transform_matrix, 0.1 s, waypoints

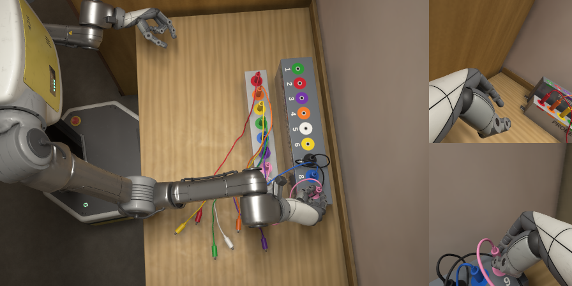R 746 -399 205, 51 49 -70, 69 -72 0, 3, tips 16 37 134, 17 62 136, 7 49 67, -11 47 59. L 415 155 160, 54 -67 -51, -78 -63 0, 12, tips 15 -30 134, 17 -71 135, 7 -47 80, -11 -44 71. Base. Camera 443 -519 1460, 4 24 -97, 98 -18 -1
right matrix: 0.511 0.691 0.511 0.746 0.484 -0.723 0.493 -0.399 0.710 -0.005 -0.704 0.205; gripper: 0.003; thumb: 0.016 0.037 0.134; index: 0.017 0.062 0.136; middle: 0.007 0.049 0.067; ring: -0.011 0.047 0.059
left matrix: 0.321 -0.775 0.544 0.415 -0.391 -0.632 -0.670 0.155 0.863 0.003 -0.506 0.160; gripper: 0.012; thumb: 0.015 -0.030 0.134; index: 0.017 -0.071 0.135; middle: 0.007 -0.047 0.080; ring: -0.011 -0.044 0.071
base: 0.000 0.000 0.000

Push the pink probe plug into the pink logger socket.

right matrix: 0.514 0.690 0.510 0.746 0.486 -0.724 0.489 -0.400 0.707 -0.004 -0.708 0.205; gripper: 0.000; thumb: 0.018 0.054 0.129; index: 0.020 0.045 0.130; ring: -0.011 0.047 0.060
left matrix: 0.321 -0.773 0.547 0.415 -0.394 -0.634 -0.666 0.155 0.861 -0.001 -0.508 0.161; thumb: 0.015 -0.031 0.134; middle: 0.007 -0.047 0.079; ring: -0.011 -0.044 0.072
base: 0.000 0.001 0.000
